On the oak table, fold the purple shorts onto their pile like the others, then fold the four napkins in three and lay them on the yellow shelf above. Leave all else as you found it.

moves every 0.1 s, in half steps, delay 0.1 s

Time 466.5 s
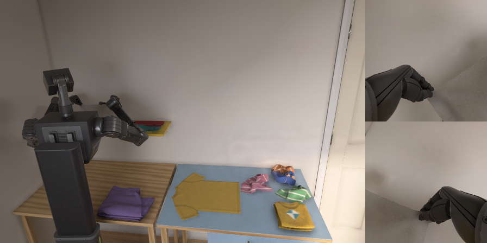C521 R366638714466568565513436575000t512531606i516543606m503544607r490538602l477540592e425671632 L305638725531575558487564424000t512466605i520461604m504461606r490462602l477460592e263670631

R499516486 L499514486
R499514490 L501512492
R502510498 L502512498
R503510506 L503510506
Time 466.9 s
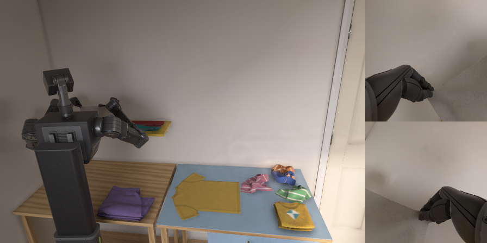C521 R366641712466568565513436575000t512531606i516543606m503544607r490538602l477540592e426673630 L305641722531575558487564425000t512466605i520461604m504461606r490462602l477460592e263672628

R504508517 L504508517
R506506525 L506506525
R507506533 L507506533
R508506537 L508504537
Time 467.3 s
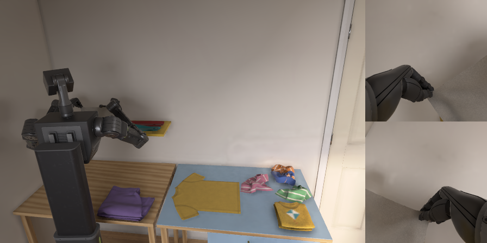C521 R366642714466568564513436575000t512531606i516543606m503544607r490538602l477540592e426673630 L305642724531575558487564424000t512466605i520461604m504461606r490462602l477460592e264672629

R510504539 L508504539
R510504539 L510506539
R510506537500500500500 L508506537
R509508535 L507508535500498500500
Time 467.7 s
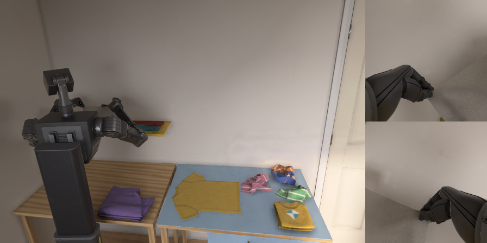C521 R367644722466568564513436575000t512531606i516543606m503544607r490538602l477540592e425671632 L307644733531575558487564424000t512466605i520461604m504461606r490462602l477460592e267669633

R507510531 L507508531
R507512529500500500500e499486510 L507512527
R507514527e499488508 L505512527
R508514525 L506516525498500500500
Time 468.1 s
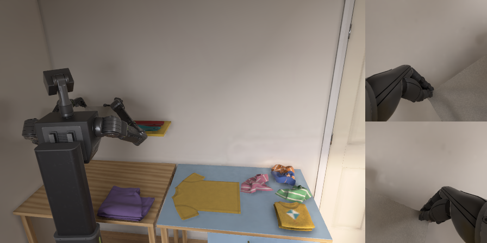C521 R368646729466569564513436576000t512531606i516543605m503544607r490538602l477540592e424670633 L308646739531575558487564424000t512466605i520461604m504461606r490462602l477460592e270667636

R508516525498500500500 L506516525
R506518525 L506518525
R506520525498500502500 L506520525498500502500
R506522525498500502500 L506522525
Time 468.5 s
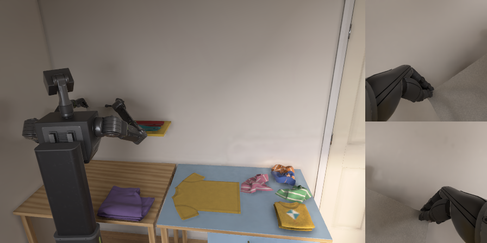C521 R369649733466569563513436576000t512531606i516543605m503544607r490538602l477540592e423668634 L309649743531576557487563423000t512465605i520461604m504461606r490462602l477460592e273666638

R506522523 L506522523
R506520519498500500500 L504520519498498500500
R505516513 L503516512
R503510508498500500500 L503510508
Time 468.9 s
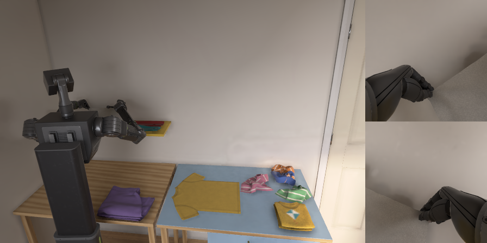C521 R370653739465570562513438577000t512531606i516543605m503544607r490538602l477540592e422668635 L309653749531577556486562423000t512465605i520461605m504461606r490462602l477460592e275664640

L502504502
hold
R500500498
hold
hold
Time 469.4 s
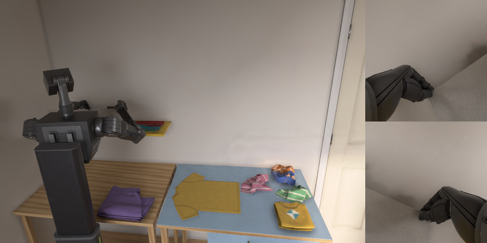C521 R371655740465571562513439578000t512531606i516543605m503544607r490538602l477540592e421667635 L310655750531577556487561422000t512465605i520461605m504461606r490462602l477460592e276664640

hold
hold
hold
R501496494
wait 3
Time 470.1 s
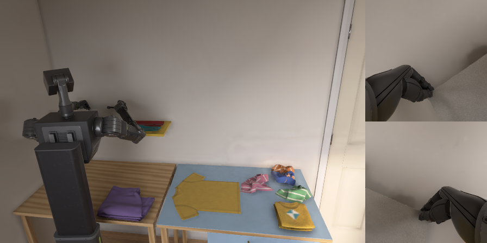C521 R371655740465571562513438578000t512531606i516543605m503544607r490538602l477540592e421667635 L310655750531577556487561422000t512465605i520461605m504461606r490462602l477460592e276664640

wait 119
R500504500 L502504500
R500510504500500502500 L504508504500502502500
R501518506 L503516506
R501522506 L503520506498500500500
R504526504498500502500 L502524504498500500500
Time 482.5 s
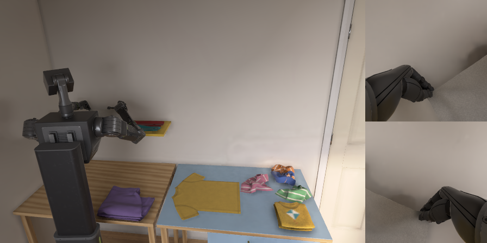C521 R370656741465570562513439578000t512531606i516543605m503544607r490538602l477540592e420668635 L310656751530577556486561422000t512465605i520461605m504461606r490462602l477460592e277663641

R502526502 L502526502496500500500
R502526500496500500500 L502526498
R502526498496500500500 L502526498496500502500
R500526496496500500500 L500524496496500502500
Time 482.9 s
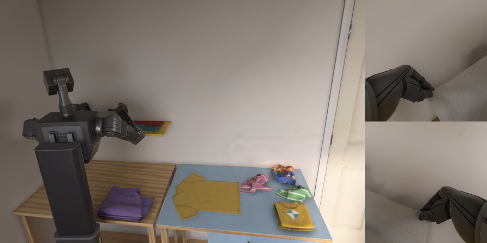C521 R371661742464571561514440579000t512531606i516543605m503544607r490538602l477540592e420669635 L310661752531578554486560421000t512465605i520461605m504461606r490462602l477460592e278664641

R501524494496500502500 L501524494496500502500
R499522488494502499500 L499524488496500502500
R498520484494502499500 L498522482494500501500
R496520478494502499500 L496520476494500501500
